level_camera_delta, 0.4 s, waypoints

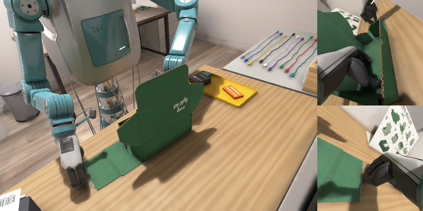R -265 520 366, 2 99 -10, 29 -10 -95, 13, tips 15 33 124, 21 61 125, 4 61 125. L -21 520 572, 0 100 -1, 37 1 93, 64, tips 15 -7 124, 21 -86 126, 4 -86 125. Base. Camera 537, -5 60 80, 100 8 0

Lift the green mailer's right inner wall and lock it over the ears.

R500506500500500500501t500500500m500501500 L500510500500500499501t500500500i500498499m500500500
